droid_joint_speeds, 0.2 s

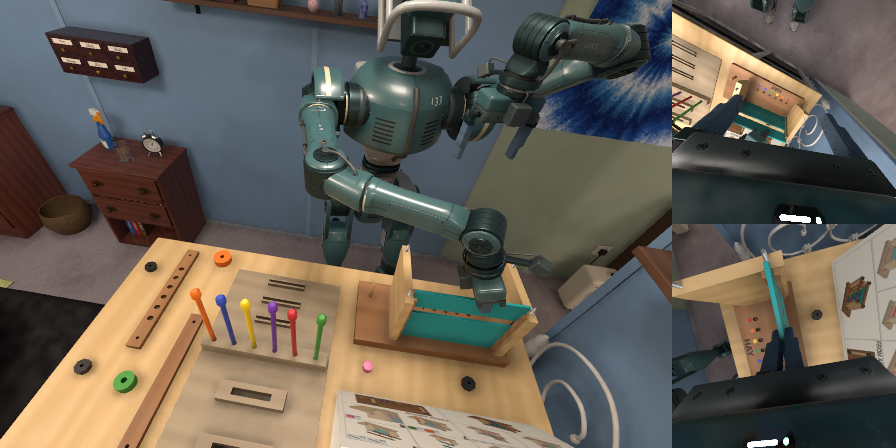R joints 89 6 -86 62 -86 71 -21, 567 73 197, 11 37 -92, 97 -25 1, 5. L joints 139 31 -101 105 134 -94 72, 341 91 416, 0 0 -100, 0 100 0, 110. Torso joints 506. Base. Camera 858 -318 719, -71 15 -69, 13 99 9

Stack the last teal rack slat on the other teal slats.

[-0.12, 0.02, -0.03, -0.01, -0.03, -0.11, -0.04, 1.00, 0.00, 0.00, 0.00, 0.00, 0.00, 0.00, 0.00, 0.00, 0.000, 0.000, 0.000, 0.00]
